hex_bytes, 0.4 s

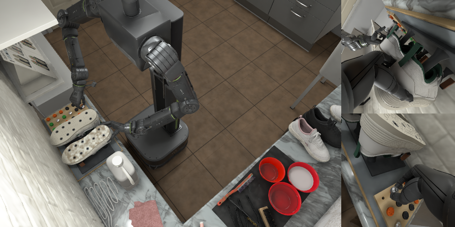R -501 1180 710, 0 100 -1, -39 0 -92, 6, tips 13 26 104, 13 52 106, 6 37 56, -8 33 50, -18 33 45. L -345 1147 517, -76 -7 -65, 65 0 -76, 66, tips 13 6 104, 17 -70 106, 3 -74 106, -10 -75 102, -23 -72 92. Base. Camera 1271, 0 87 49, 100 0 0

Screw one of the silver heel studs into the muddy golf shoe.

8E48C737B83A82358EFFF8008008008008008008018017E280180B7EB7FB80B7EC8008008008008008006027FD81080080080080080F8097FC80080080080A7EA7F8800800800
